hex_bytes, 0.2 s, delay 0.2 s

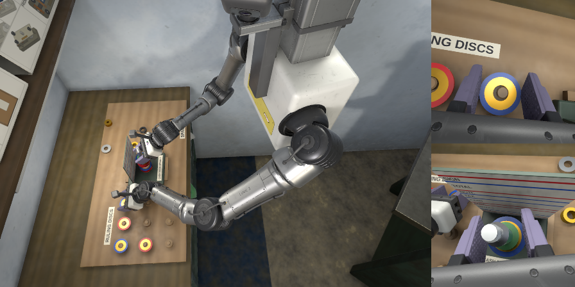R -318 1064 573, -73 64 -24, -31 0 95, 46. L -388 1173 413, -76 65 -4, -5 0 100, 52. Base. Camera 2068, 0 86 51, 100 1 0

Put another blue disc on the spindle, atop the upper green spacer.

7C38057A880080080083F8558037B080080080080A800800800
